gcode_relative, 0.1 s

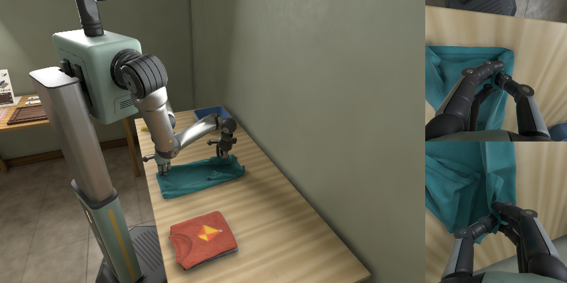R 486 -217 76, 12 23 -97, 54 80 26, 0, tips 0 -6 142, 23 4 144, 0 12 147, -23 3 145. L 215 -49 43, 6 10 -99, 45 88 11, 0, tips 0 4 145, 23 5 144, 0 -14 148, -23 4 144. Base. Camera -324 -885 897, 61 56 -57, 68 -74 0

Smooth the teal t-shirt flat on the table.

T2 G91 G1 X-0.9 Y-1.0 Z-1.6 A-0.8 B0.2 C0.1 S0.0
